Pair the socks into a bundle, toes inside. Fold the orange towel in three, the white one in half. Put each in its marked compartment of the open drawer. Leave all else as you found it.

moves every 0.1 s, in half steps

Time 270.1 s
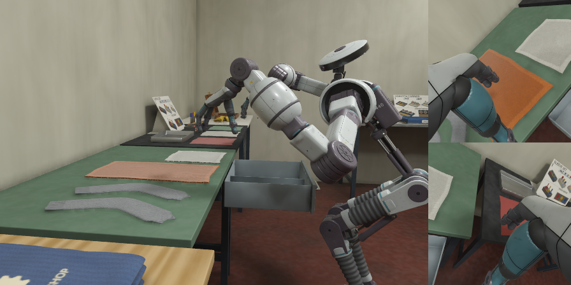C509 R556539734500600500412500548119t521486652i530630654m506630655e627489827 L504540587500600500588499452119t521514652i530370654m506370654e600561538

hold
R500494500e494516500 L500494500
R500482500e486540500 L500482500e494492504
R500466500e480548498 L502466500e492480508
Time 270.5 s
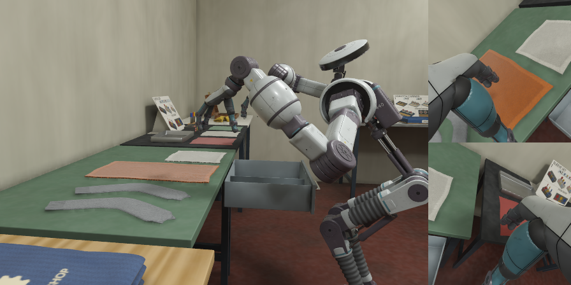C509 R556536734500600500412500548119t521486652i530630654m506630655e626492827 L504537586500600500588499452119t521514652i530370654m506370654e599560538

R500452500e482538494 L500450500e492466506
R502450500e484528490 L502448500e492460504
R502454500502500500500e486516488 L502452498500500500500e494460502
R500462500e490506490 L500460500e498466502
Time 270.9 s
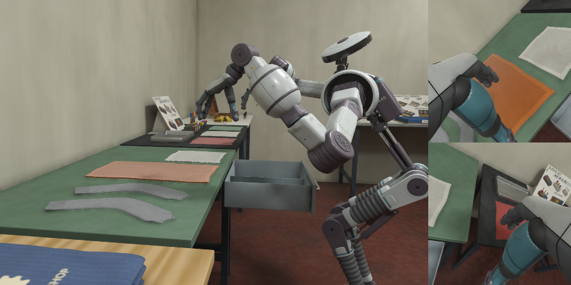C509 R556525734500600500412500548119t521486652i530630654m506630655e622498825 L505527586500600500588500452119t521514652i530370654m506370654e598552539

R500466500e494504490 L498464500e498468502
R500462500e492504488 L498462500e498466502
R500462500e492506488 L500460500e498464502
R498460500e490512484 L500460500e496464504
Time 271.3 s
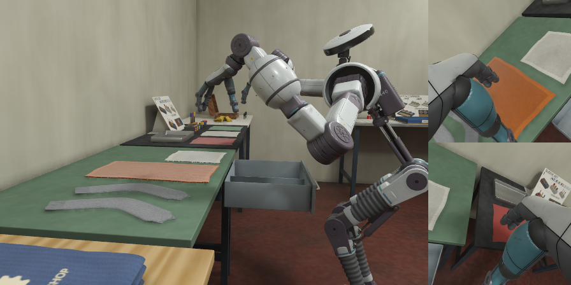C509 R556517734500600500412500548119t521486652i530630654m506630655e621499823 L504519587500600500588500452119t521514652i530370654m506370654e597544540

R498466500e490514484 L500464500e498466504
R498480502e498506488 L498476500e500476506
R500496500500500498500 Le500492506
hold
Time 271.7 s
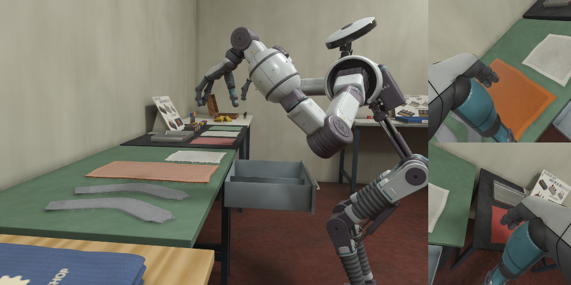C509 R556514734501600500412501548119t521486652i530630654m506630655e620500821 L504515587500600500588499452119t521514652i530370654m506370654e597540541

L500502500
hold
hold
hold
B500501501
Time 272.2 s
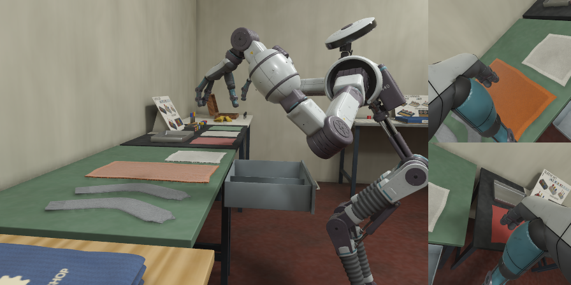C509 R556513734501600500412501548119t521486652i530630654m506630655e620501821 L504515587500600500588500452119t521514652i530370654m506370654e597540541

B500503502
B500506503
B501509504
B501511505
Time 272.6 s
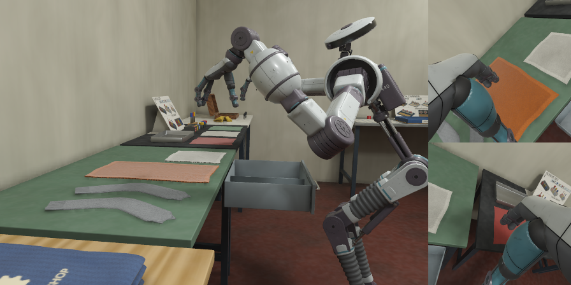C509 R554513730501600500412501547119t521486652i530630654m506630655e618501818 L504514582500600500588500453119t521514652i530370654m506370654e597540538

B501513506
B500514507
B501516508
B501519509
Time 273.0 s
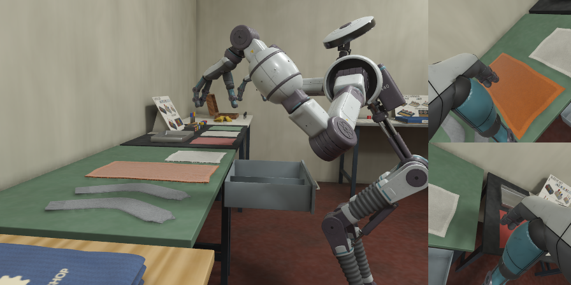C509 R549513722501600500411501545119t521486652i530630654m506630655e612501812 L502514573500600500589500455119t521514652i530370654m506370654e596540531

B501521511
B501523512
B501525512
B501527513
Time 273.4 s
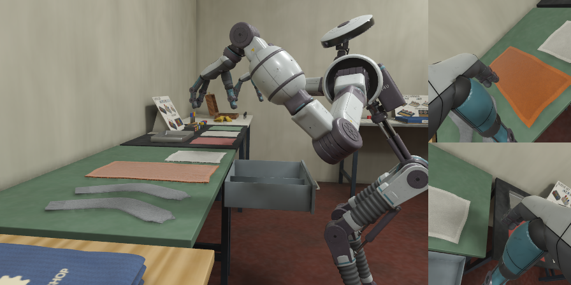C509 R543513708501600500409501542119t521486652i530630654m506630655e602501801 L501515558500600500591500458119t521514652i530370654m506370654e596540520

B501528514
B501530515
B501531515
B502533516
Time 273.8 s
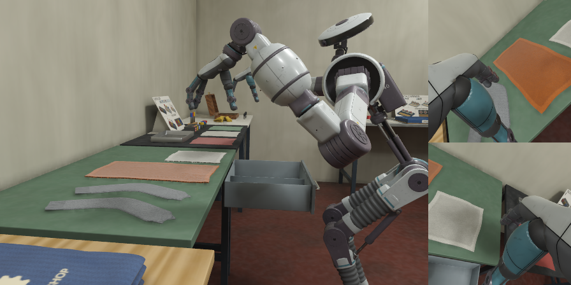C509 R535513691501600500408501538119t521486652i530630654m506630655e591501786 L500515539500600500592500462119t521514652i530370654m506370654e596540506

B502534517
B501536518
B501537519
B502538519
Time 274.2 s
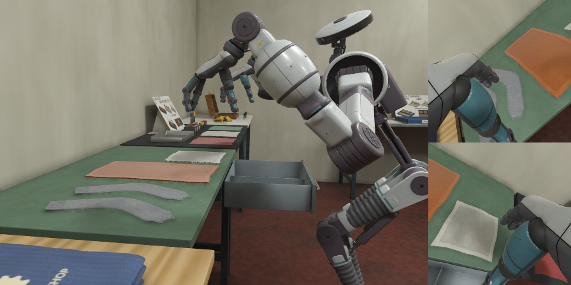C509 R526513669501600500406501533119t521486652i530630654m506630655e578501768 L499515516500600500594500467119t521514652i530370654m506370654e598540488

B502539519
B501540519
B501540520
B502541521
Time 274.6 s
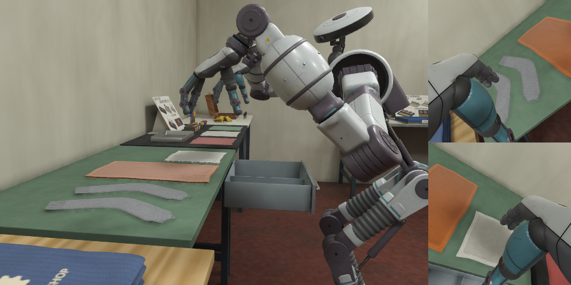C509 R518513646501600500404501528119t521486652i530630654m506630655e564501747 L500515491500600500596500472119t521514652i530370654m506370654e600540469

B502541521
B501542521
B501542521
B502542521
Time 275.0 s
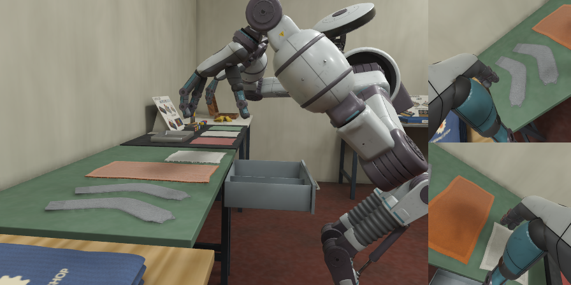C509 R512513620501600500402501522119t521486652i530630654m506630655e551500724 L503515464500600500598500478119t521514652i530370654m506370654e604540448

B502542521
B502543521
B501542521
B501542520
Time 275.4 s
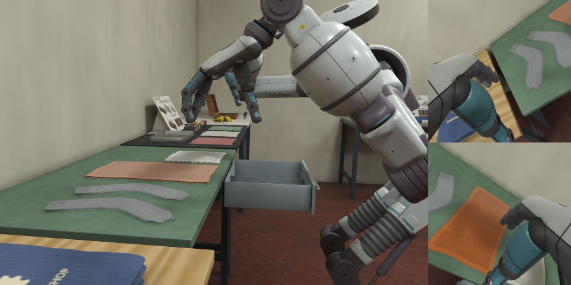C509 R506514593501600500401501516119t521486652i530630654m506630655e539500700 L507515438500600500599500484119t521514652i530370654m506370654e609540428

B501541520
B502541520
B502540520
B502539520
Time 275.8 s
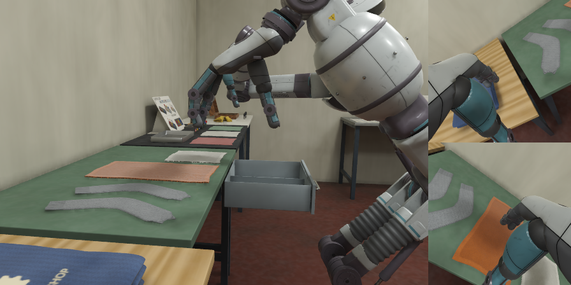C509 R503513568501600500401501510119t521486652i530630654m506630655e530500676 L513515413500600500600500490119t521514652i530370654m506370654e615540409

B501538519
B501537518
B501536518
B502534517
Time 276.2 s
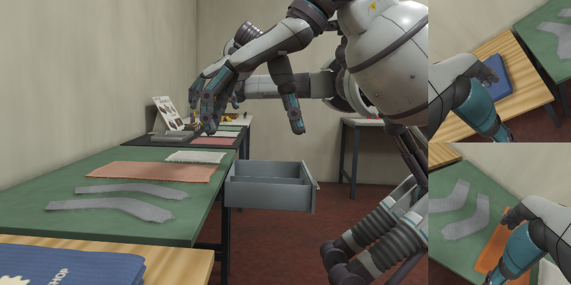C509 R501513545501600500400501505119t521486652i530630654m506630655e522500654 L520515390500600500600500495119t521514652i530370654m506370654e622540392

B502533517
B502532516
B501530515
B501528514
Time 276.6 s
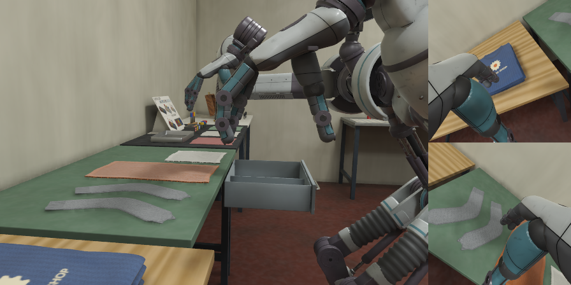C509 R500513525501600501400501500119t521486652i530630654m506630655e516500635 L526515371500600500600500500119t521514652i530370654m506370654e628540377

B501527513
B501525512
B501523511
B501521511
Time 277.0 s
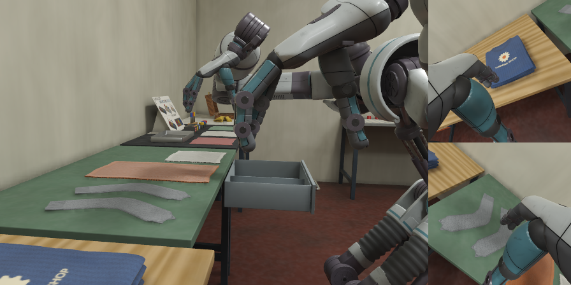C509 R500513510501600501400501497119t521486652i530630654m506630655e512500619 L531515357500600500600500503119t521514652i530370654m506370654e633540366

B501520510
B501517509
B501515507
B501513506
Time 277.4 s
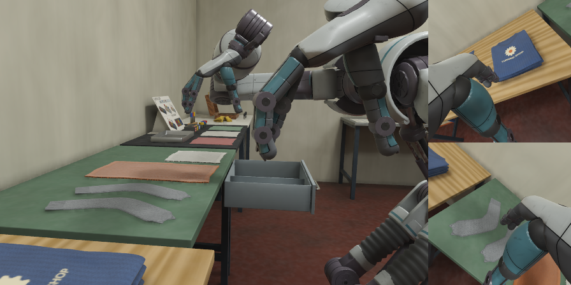C509 R501513499501600501400501494119t521486652i530630654m506630655e510500608 L535515347500600500600500506119t521514652i530370654m506370654e638540358

B500511505
B500508505
B500506503
B500504502
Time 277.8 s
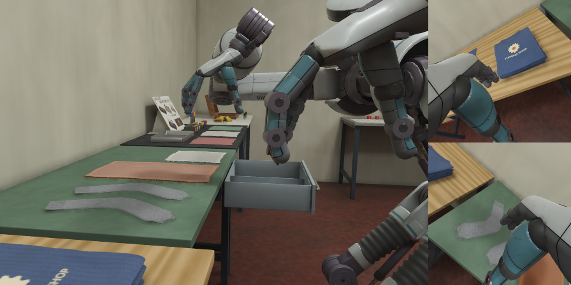C509 R501513494501600501400501493119t521486652i530630654m506630655e509500602 L537515342500600500600500507119t521514652i530370654m506370654e640540354

hold
hold
hold
R480510510500498500500t500503501i500497501m500497500e507484524
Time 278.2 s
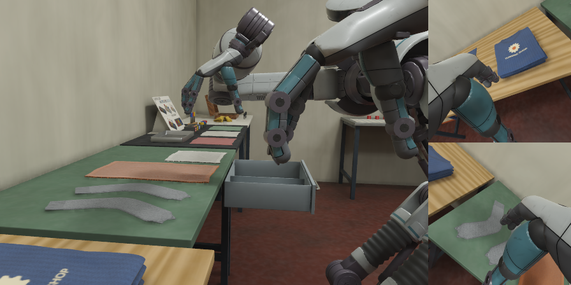C509 R501514494501600500400501493119t521486652i530629654m506630655e509500602 L538515342500600500600500507119t521514652i530370654m506370654e640540354

R458520517500496500500t500506501i500494501m500493500e515468548
R433532527500496500500t500509501i500491501m500491500e522452573
R417540534500494500500t500510500i500490500m500490500e526450573
R405544540498492500500t500510500i500491500m500490500e528476571
